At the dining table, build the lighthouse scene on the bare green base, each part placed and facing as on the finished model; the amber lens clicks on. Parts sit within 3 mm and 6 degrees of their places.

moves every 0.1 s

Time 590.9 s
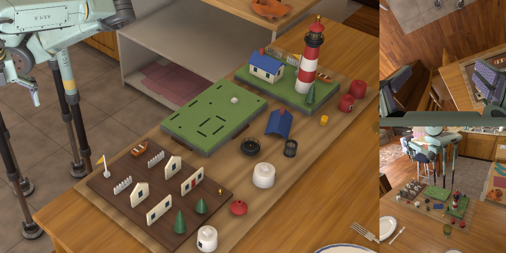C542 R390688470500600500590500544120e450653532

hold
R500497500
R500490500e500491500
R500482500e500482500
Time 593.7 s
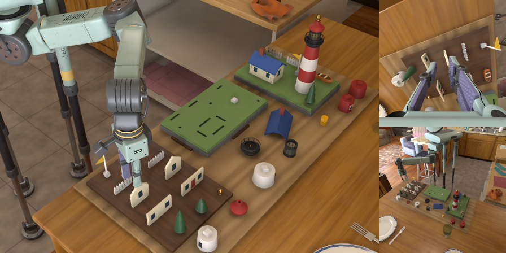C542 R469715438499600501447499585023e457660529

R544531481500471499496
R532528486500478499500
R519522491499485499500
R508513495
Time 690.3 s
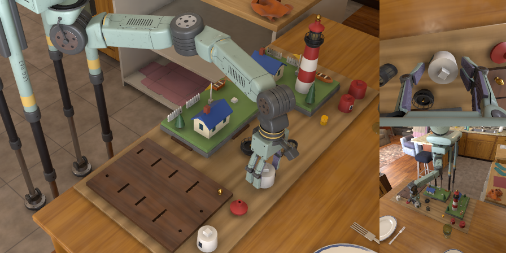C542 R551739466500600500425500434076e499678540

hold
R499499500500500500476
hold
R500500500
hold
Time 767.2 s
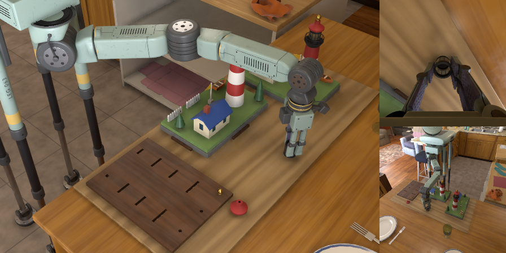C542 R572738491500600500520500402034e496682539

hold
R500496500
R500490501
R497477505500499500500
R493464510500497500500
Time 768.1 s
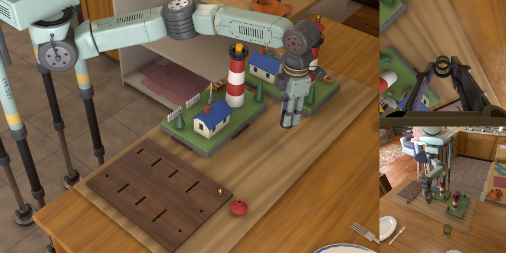C542 R567712498502600500527500404034e493668549

R478445531500494501504
R475451534500494501500
R471456538500494501500e484481539
R468459542500494501500
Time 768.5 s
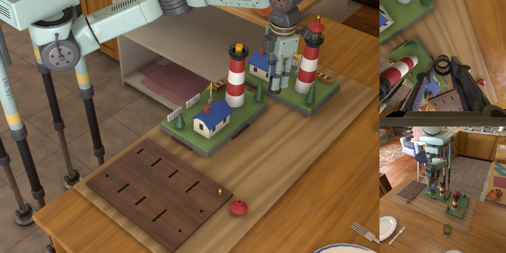C542 R557691512502600500534500406034e487658564

R467463545500494501500
R466465547500494502500
R465471547500494502500
R467479544500495501500
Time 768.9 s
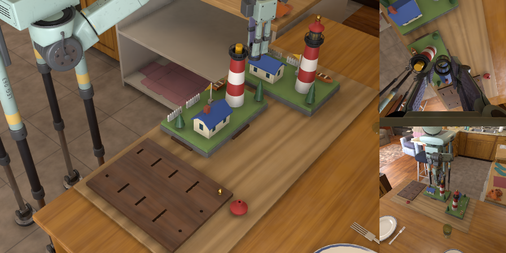C542 R543677530501600500542500409034e477652581

R474494535500496501500
R484506523500497501500
R493509511
R497505503
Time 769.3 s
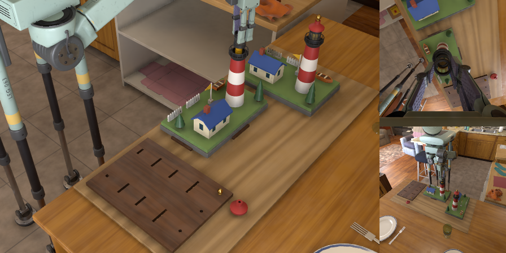C542 R535676541501600501546500411034e470652592

R499501500
hold
hold
hold
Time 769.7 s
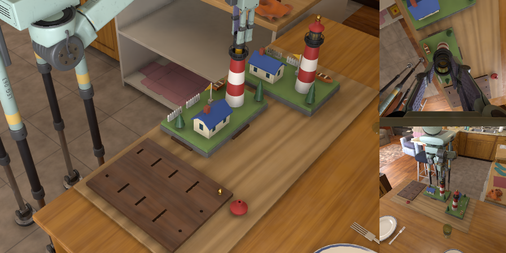C542 R535677541500600501546500411034e470652592

R500500500500500499500
R500500500501500497500
R499503500501499494500
R498506500500499491500
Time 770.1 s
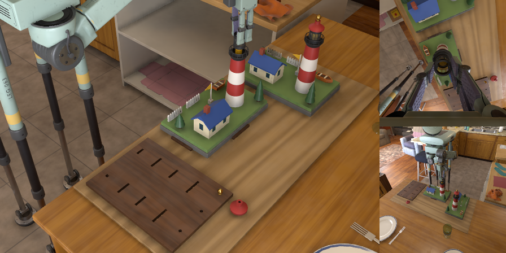C542 R535678541506600502547498412034e469652593

R498508500500500490500
R498508500500500491500
R498506500500500494500
R499504500
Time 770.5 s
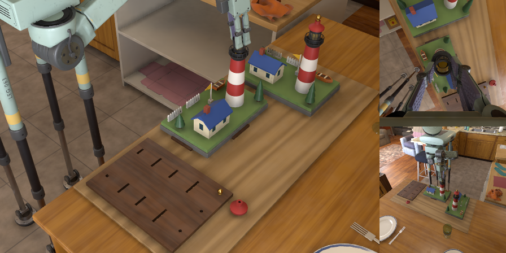C542 R534681541517598502546493412034e464654599

R499502500
R498501500500500501500
R499502500500500505500
R502502500500500509500
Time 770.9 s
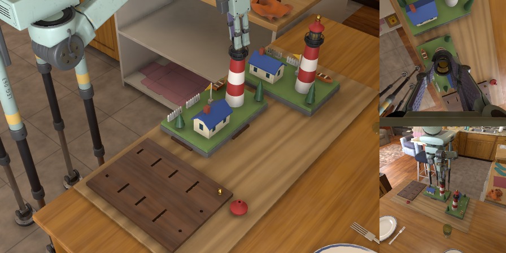C542 R534681541513599501546495412034e465654599

R505503499500501510500
R504504499500500509500
R503504500499500505500
R501503500499500502500
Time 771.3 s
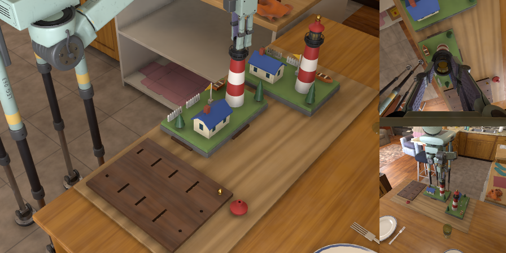C542 R535681541503600501546500411034e469654594

R501503500
hold
hold
R500499500
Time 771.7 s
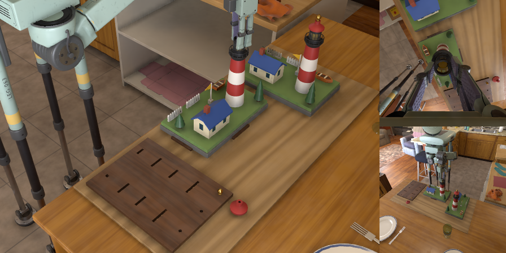C542 R535681541503600501546500411034e469654594

R500495500
R500495500
hold
hold
hold
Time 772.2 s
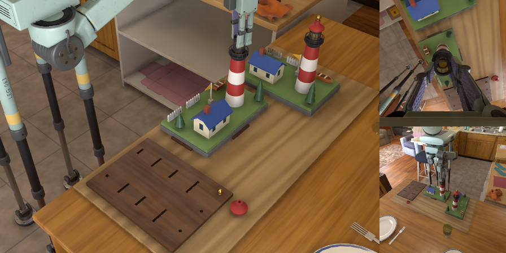C542 R535680541503600501546500411034e469653594

R499500500500501496500
R498500500499501492500
R497500500499501490500
R497501500500501490500
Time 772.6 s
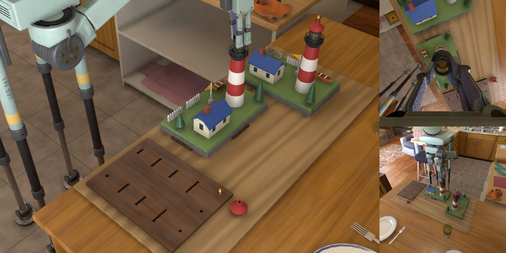C542 R534680541512599500545495411034e466654597

R499503500500500494500
R500504500
R499503500
R498501500
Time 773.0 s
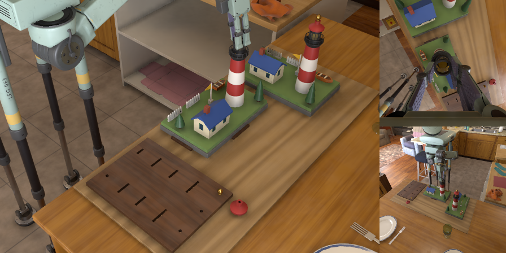C542 R534681541517599500545492411034e464655600

R499500500500500504500
R502502500500500508500
R504503500500500510500
R504503500500500509500
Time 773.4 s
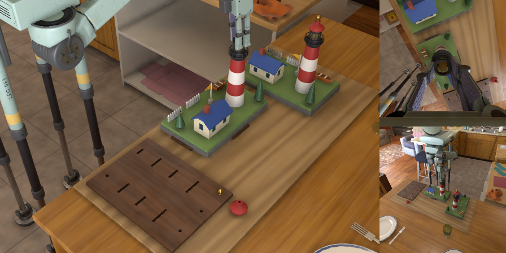C542 R534682541508600500545496411034e467655597

hold
hold
hold
R501499500500500500500
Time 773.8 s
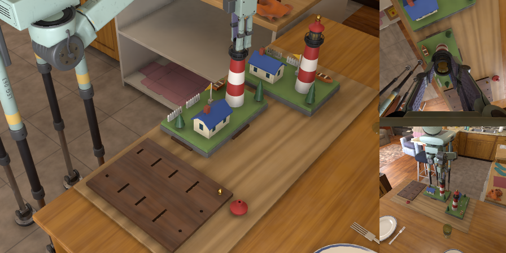C542 R535682541504600500545498411034e468655595

R501500500
hold
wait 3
R500500501
hold
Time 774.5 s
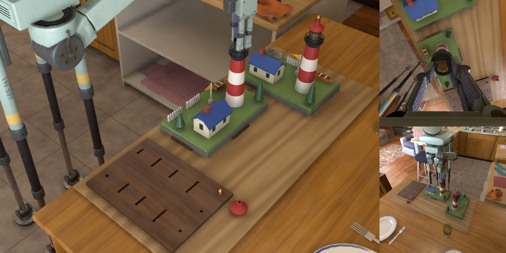C542 R535682541504600500545498411034e469655595

hold
hold
R500502500
R500503500500500500512
R500503500
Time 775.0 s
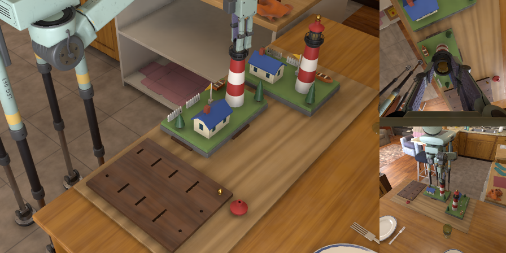C542 R535683541504600500545498411037e468655595

hold
hold
hold
hold
R500488500
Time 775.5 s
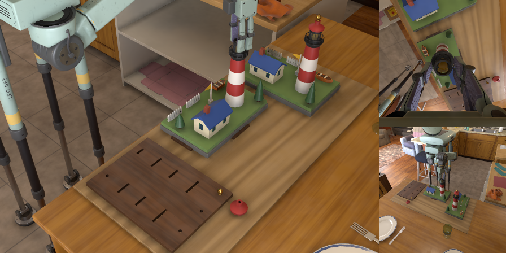C542 R535683541504600500545498411046e468655595

R500477498
R500474486
R499482470500500500497
R499498453e518497474
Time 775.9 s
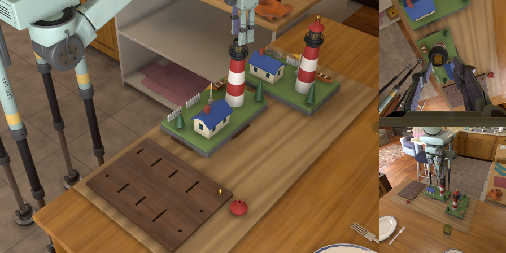C542 R535675536503600500545498411046e470650590

R498512442501500501495
R498524438
R498528439
R498530442499500500500
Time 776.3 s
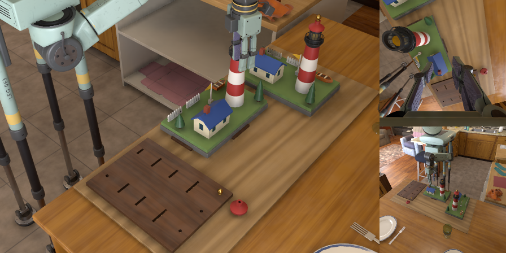C542 R534682512502600501545500411041e479652577

R498529442499500500496
R498530441
R498530441499501500500
R498530442
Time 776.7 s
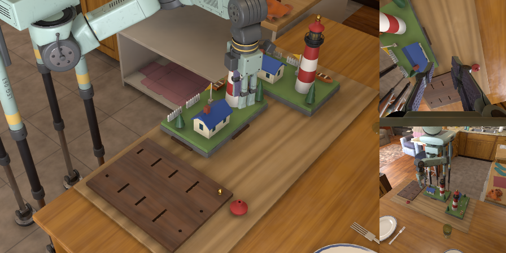C542 R533694488502600501545500411037e487656562

R498530441499500500497
R498531440500500501500
R499532441
R499534445
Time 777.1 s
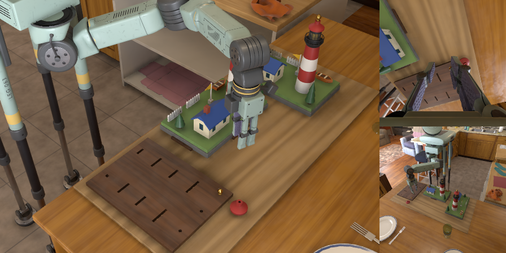C542 R532707464500600501545501411034e492662542

R499538448
R499543454499500500500
R499545462
R500540473
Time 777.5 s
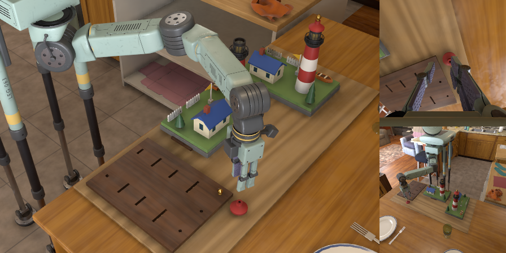C542 R532724444500600501545501410034e493670525

R501530485
R501516494
hold
R500500500
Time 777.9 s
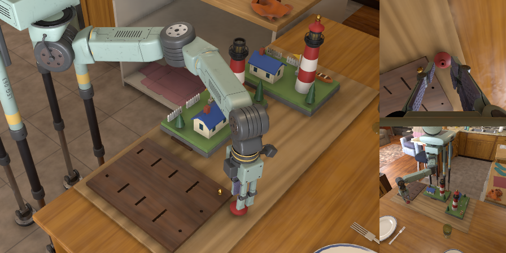C542 R532732440500600500545500410034e493674522

hold
R500501500
R501505501
R500510501
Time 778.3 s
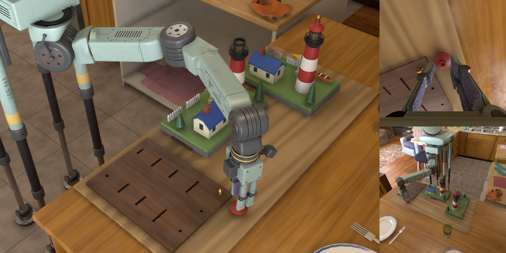C542 R532733440500600500545500411034e493675522

R500512501
R500510500
R500506500
hold
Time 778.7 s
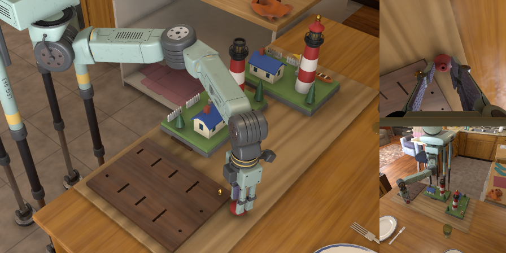C542 R532737440500600500545500410034e493677522

hold
R500500500500500500476
hold
hold
hold
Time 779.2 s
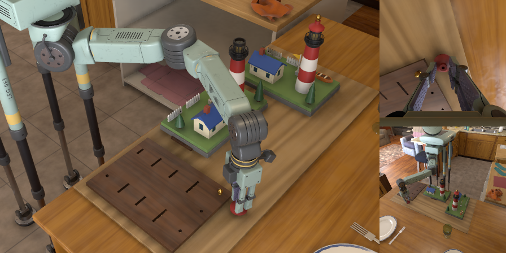C542 R532737440500600500545500410023e493677522

hold
hold
hold
R500500500500500500495
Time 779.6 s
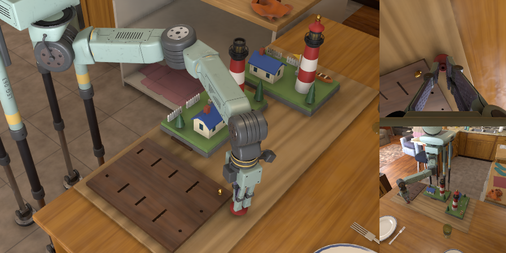C542 R532737440500600500545500410014e493677522

hold
hold
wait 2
R500496500
R501491502
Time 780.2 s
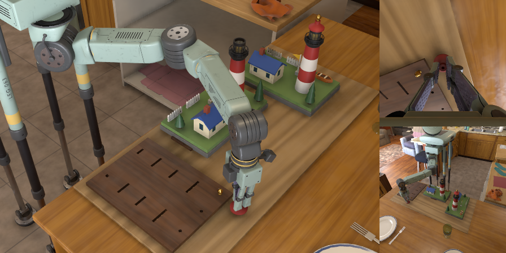C542 R532736440500600500545500410014e493676522

R502480509
R503471518
R505460528e501484523
R506454535
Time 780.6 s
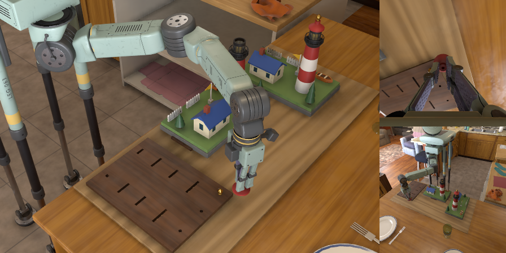C542 R533723449501600500545500411014e494671528

R506450538
R506451538
R506451538
R506451539
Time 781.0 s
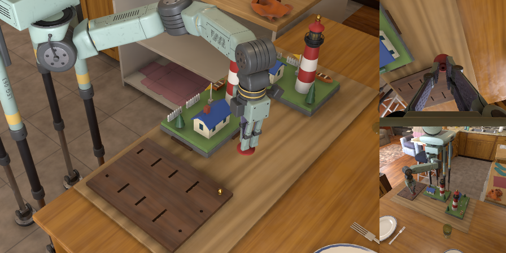C542 R536702464501600500545499411014e492662540

R506452538
R507452537
R507451538
R506451539
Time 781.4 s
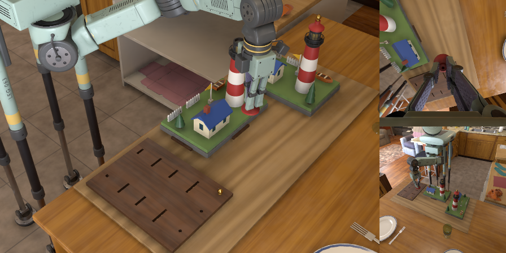C542 R538683480500600500545500410014e488653548

R506452538
R506457536
R504471528
R503483521
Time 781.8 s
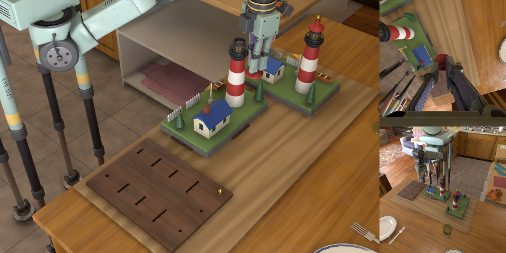C542 R540667493500600500545500410014e484645552

R502493511
hold
hold
hold
hold
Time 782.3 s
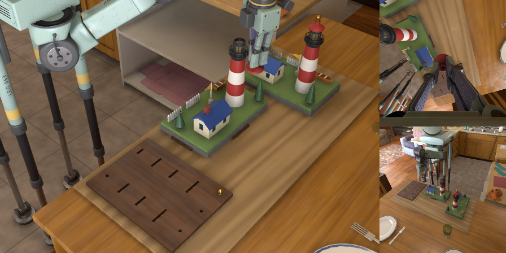C542 R541666495500600500545500410014e483644553

B499501500
B492505500
B480513500
B466521500
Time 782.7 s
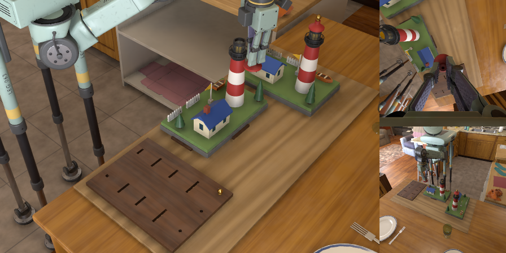C542 R539667500500600501545501410014e482644556

B456527500
B453528501
B457526501
B469519500
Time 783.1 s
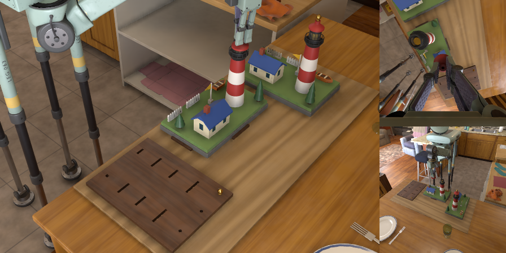C542 R533666522500600500545500411014e476644577

B484509500
hold
hold
hold
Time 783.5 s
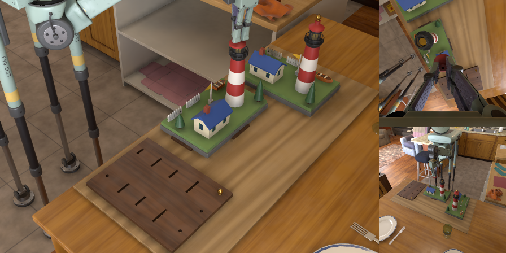C542 R532666523500600500545500411014e474644581

hold
hold
hold
R502497509
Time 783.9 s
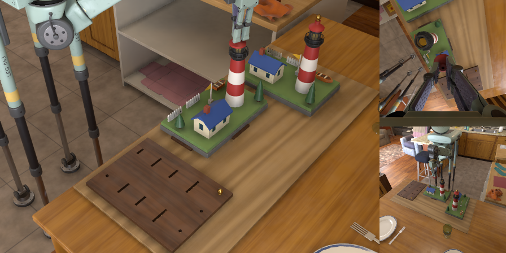C542 R532666523500600500545500411014e474644581

R503496520
R505502534
R506511539
R507516535
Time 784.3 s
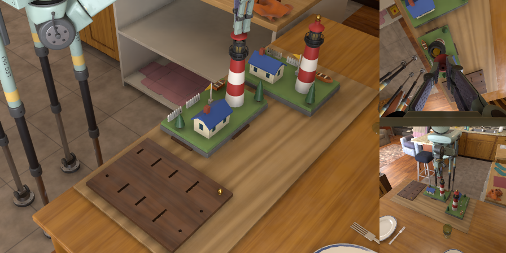C542 R534668537501600500545500411014e473645590

R504514523
R502509511
hold
R500500500
hold
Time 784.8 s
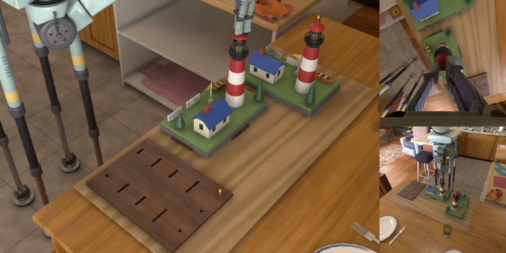C542 R535671541500600500545500411014e472647595

hold
hold
hold
R500500499
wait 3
R500501500
R500503500
R500505500
